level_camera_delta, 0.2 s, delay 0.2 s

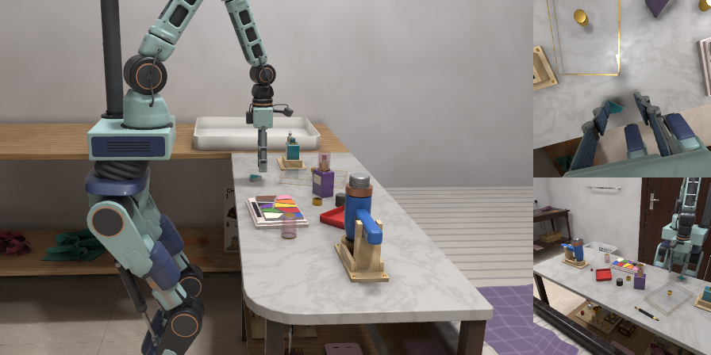R -6 472 1795, 1 100 -1, 6 -1 -100, 54. Base. Camera 537, 0 28 96, 100 -2 0

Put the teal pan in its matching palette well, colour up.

R500500500 B503535500
